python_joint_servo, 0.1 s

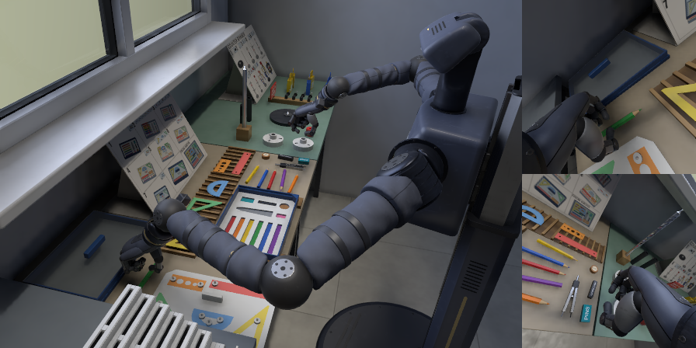R joints 94 69 -101 121 -125 63 -118, 520 -280 112, 1 0 -100, 100 -1 1, 8, tips 17 31 107, 18 64 108, 6 44 74, -10 40 66, -22 39 60. L joints 48 63 -49 83 56 -62 30, 594 465 28, -8 -1 -100, -97 -23 8, 7, tips 17 -31 106, 18 -63 107, 6 -44 74, -10 -40 66, -21 -39 60. Torso joints 555. Base. Camera -28 1054 816, 40 -75 -52, -87 -49 3
right.servo_j([1.646, 1.198, -1.757, 2.104, -2.174, 1.092, -2.057])
right.gripper.move(0.008)
right.move_thumb(0.017, 0.031, 0.107)
right.move_index(0.018, 0.064, 0.108)
right.move_middle(0.006, 0.044, 0.074)
right.move_ring(-0.010, 0.040, 0.066)
right.move_little(-0.022, 0.039, 0.060)
left.servo_j([0.833, 1.101, -0.848, 1.454, 0.981, -1.078, 0.532])
left.gripper.move(0.007)
left.move_thumb(0.017, -0.031, 0.106)
left.move_index(0.018, -0.063, 0.107)
left.move_middle(0.006, -0.044, 0.074)
left.move_ring(-0.010, -0.040, 0.066)
left.move_little(-0.021, -0.039, 0.060)
torso.move(0.555)
base.move(0.000, 0.000, 0.000)

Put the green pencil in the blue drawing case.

right.move_index(0.018, 0.063, 0.108)
right.move_little(-0.021, 0.038, 0.059)
left.servo_j([0.827, 1.099, -0.848, 1.446, 0.990, -1.069, 0.517])
left.gripper.move(0.009)
left.move_thumb(0.017, -0.030, 0.106)
left.move_index(0.018, -0.064, 0.107)
left.move_ring(-0.010, -0.040, 0.067)
